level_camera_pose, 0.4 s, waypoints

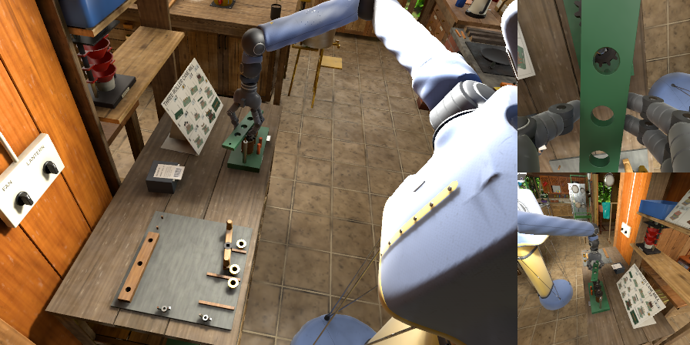R 4 873 1076, -4 100 -7, 92 1 -39, 45, tips 0 -35 176, 15 32 178, -15 33 178. Base. Camera 1116, 5 73 69, 100 -7 0
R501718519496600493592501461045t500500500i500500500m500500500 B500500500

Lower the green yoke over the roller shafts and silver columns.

R510716552492600495598507483030t500528491i500479494m500479494
